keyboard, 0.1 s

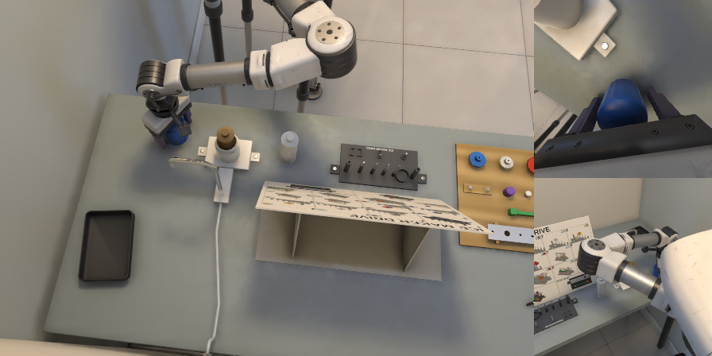R -224 1031 526, 1 100 -1, -63 0 -77, 80. Base. Camera 1901, 0 93 36, 100 0 0

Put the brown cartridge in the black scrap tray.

> r9
